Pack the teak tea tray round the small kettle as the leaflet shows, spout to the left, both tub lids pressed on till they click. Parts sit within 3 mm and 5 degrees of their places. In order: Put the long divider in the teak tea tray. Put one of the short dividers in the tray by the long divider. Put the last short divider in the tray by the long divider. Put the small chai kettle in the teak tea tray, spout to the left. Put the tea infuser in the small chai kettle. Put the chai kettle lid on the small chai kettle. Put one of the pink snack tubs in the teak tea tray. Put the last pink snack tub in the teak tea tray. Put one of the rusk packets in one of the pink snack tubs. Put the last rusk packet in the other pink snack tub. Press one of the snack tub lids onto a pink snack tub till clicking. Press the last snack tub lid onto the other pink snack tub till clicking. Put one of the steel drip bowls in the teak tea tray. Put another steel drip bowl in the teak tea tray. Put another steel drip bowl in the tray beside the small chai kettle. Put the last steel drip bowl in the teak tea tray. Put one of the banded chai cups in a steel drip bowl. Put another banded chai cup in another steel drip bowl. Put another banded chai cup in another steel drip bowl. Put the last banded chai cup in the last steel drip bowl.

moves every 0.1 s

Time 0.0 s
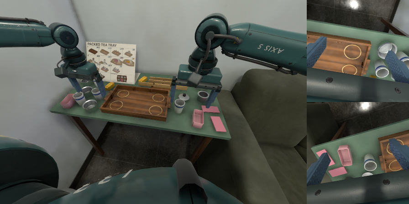C543 R531570321501600500403500523110e596525285 L432577344500600499403500524110e385508287

hold
hold
L498499500
L494499500500499500500
L489498499501497501500
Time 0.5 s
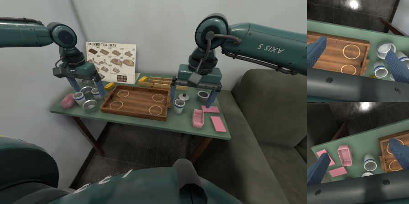C543 R531570321501600500403500523110e596525285 L430577344500600499403500523110e385509287

L485498499501496501500e494500490
L482498498501495501500e493500488
L479498497501495501500e491502486
L477498496501494500500e489505485
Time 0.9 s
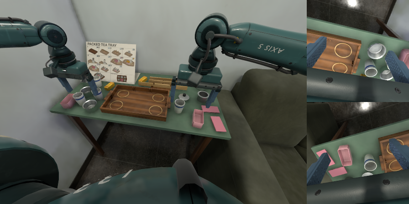C543 R531570321500600500403500523110e596525285 L422576343498600501401498516110e382510282

L476499495501494500500e488507483
L476501494501493500500e488510483
L476503492500493500500e488512483
L477505491500493499500e488514483
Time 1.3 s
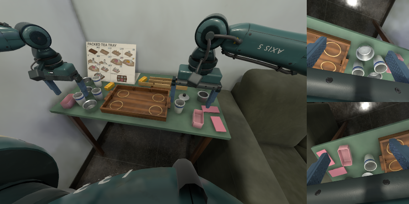C543 R531570321500600500403500523110e596525285 L412577340499600502400499506110e376514275

L480507491500494499500e489517485
L484509491499495498500e490519487
L487511492499496498500e491521489
L492513493499497497500e492522491
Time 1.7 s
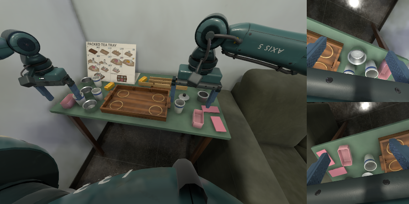C543 R531570321500600500403500523110e596525285 L406581337502600501400502499110e372522269

L497515494499498497500e494525496
L501515495498499497500e495526498
L506515497498501497500e497526502
L510514499499502498500e498525506
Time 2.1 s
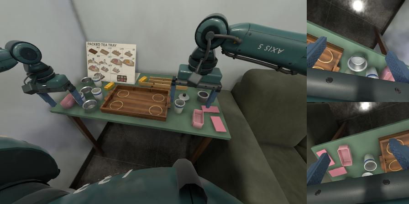C543 R531570321501600500403500523110e596525285 L408587335507600499400507499110e370532268

L514512501499503498500
L516510503499504499500
L517509504499505499500e504519514
L519507505500506500500e505517516
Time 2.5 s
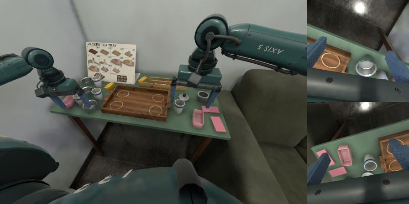C543 R531570321501600500403501523110e596525285 L414592336509600497401509505110e371542273

L519504506500506501500e506512517
L519502506500506502500e506509517
L517500507501506502500e507504517
L516499506501506502500e506503514
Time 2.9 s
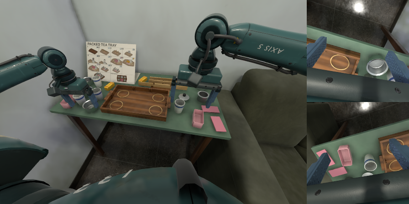C543 R531570321501600500403501523110e596525285 L422592339506600498401506514110e374545280

L514498506501506502500e506502513
L513498505501505503500e507501514
L511497505502504503500e506501511
L509497504502504502500e505499509
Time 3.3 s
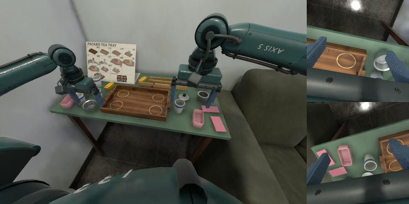C543 R531570321501600500403501523110e596525285 L427591341502600499402502521110e377546285

L506498503501503502500e504500507
L504498502e503500505
L502499501500501501500e501500502
Le501498502
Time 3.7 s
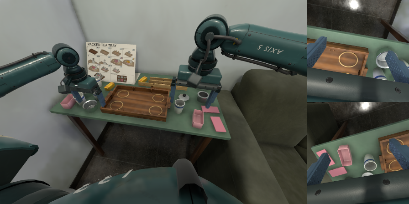C543 R531570321501600500403501523110e596525285 L429591342500600500403500524110e378546287

hold
hold
hold
L500500500
B505503501
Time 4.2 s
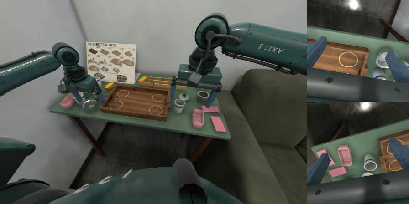C543 R531570321501600500403501523110e596525285 L429590342500600500403500524110e378545287

B514507501
B525512502
B536517504
B544522505
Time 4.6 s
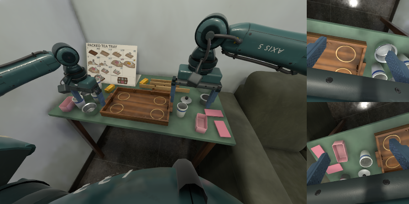C543 R531570321500600500403500523110e596525286 L429590342500600500403500524110e378545288

B551525505
B556528505
B560530506
B562531507
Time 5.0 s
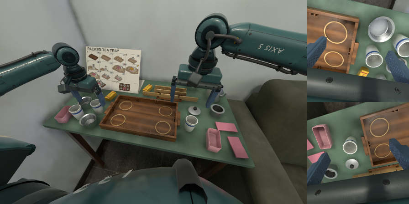C543 R531570321500600500403500523110e595525289 L429590342500600500403500524110e377545291

B562531507
B560529506
B556527506
B550525505
